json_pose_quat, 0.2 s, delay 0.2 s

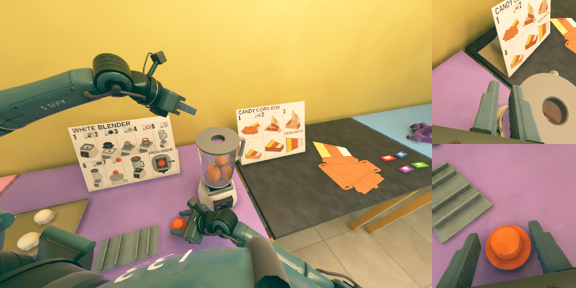R 288 212 45, 1 82 -57, 100 -2 -1, 56. L 490 208 400, 68 -40 -62, -49 -87 3, 13. Base. Head 15 40. Camera 112 22 608, 74 20 -64, 26 -97 0
{"right": {"position": [0.288, 0.212, 0.045], "rotation": [0.328, -0.633, -0.619, -0.331], "gripper": 0.056}, "left": {"position": [0.490, 0.208, 0.400], "rotation": [0.125, 0.871, -0.224, 0.420], "gripper": 0.013}, "base": [0.000, 0.000, 0.000], "head": [0.262, 0.699]}

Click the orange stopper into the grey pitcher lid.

{"right": {"position": [0.288, 0.214, 0.035], "rotation": [0.327, -0.633, -0.619, -0.331]}, "left": {"position": [0.490, 0.208, 0.401]}}
